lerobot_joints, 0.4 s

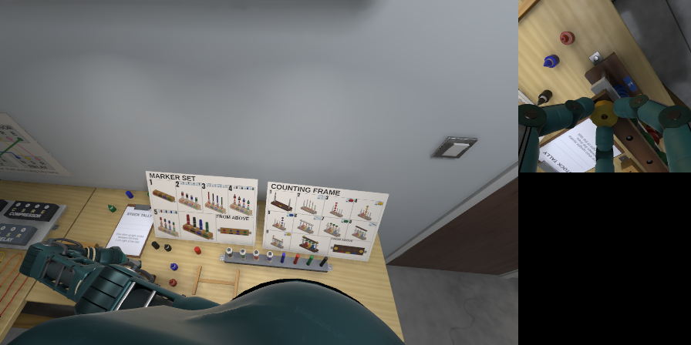R joints -94 51 29 -26 -111 -42, 90 487 954, 1 0 -100, -69 73 -1, 22, tips 0 -20 151, 16 9 151, -17 10 152. Torso joints 818. Base. Head 25 52. Camera 98 33 1706, 56 26 -79, 42 -91 0
{"j1.pos": -94.3, "j2.pos": 51.0, "j3.pos": 29.1, "j4.pos": -26.2, "j5.pos": -111.1, "j6.pos": -41.6, "grip.pos": 15, "thumb_x.pos": 0.0, "thumb_y.pos": -20.4, "thumb_z.pos": 151.3, "index_x.pos": 16.4, "index_y.pos": 9.5, "index_z.pos": 150.9, "middle_x.pos": -16.6, "middle_y.pos": 9.6, "middle_z.pos": 151.6, "t1.pos": 818.4, "forward.pos": 0.0, "left.pos": 0.0, "turn_left.pos": 0.0, "pan.pos": 24.9, "tilt.pos": 52.0}

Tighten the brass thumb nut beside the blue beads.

{"j1.pos": -95.7, "j2.pos": 44.4, "j3.pos": 42.6, "j4.pos": -34.0, "j5.pos": -109.3, "j6.pos": -59.7, "grip.pos": 19, "thumb_x.pos": 0.0, "thumb_y.pos": -22.9, "thumb_z.pos": 150.3, "index_x.pos": 18.5, "index_y.pos": 10.8, "index_z.pos": 150.0, "middle_x.pos": -18.2, "middle_y.pos": 9.9, "middle_z.pos": 150.8, "t1.pos": 818.3, "forward.pos": 0.0, "left.pos": 0.0, "turn_left.pos": 0.0, "pan.pos": 24.8, "tilt.pos": 52.0}
